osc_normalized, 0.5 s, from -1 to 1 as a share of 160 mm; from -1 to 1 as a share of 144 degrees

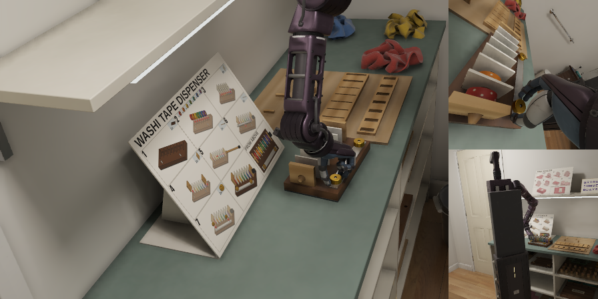R 237 -343 43, -1 5 -100, -99 -16 0, 33, tips 13 16 104, 20 62 106, 5 62 105, -8 34 55, -18 33 50. Base. Camera 847 486 785, -33 -78 -53, -87 47 -14

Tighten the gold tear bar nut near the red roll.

[0.004, 0.004, 0.000, 0.000, 0.000, 0.283, 0.18, 0.000, 0.000, 0.000, 0.000, 0.000, 0.000, 0.000, 0.000, 0.000, 0.000, 0.000, 0.000, 0.000, 0.000, 0.000, 0.000, 0.000, 0.000]
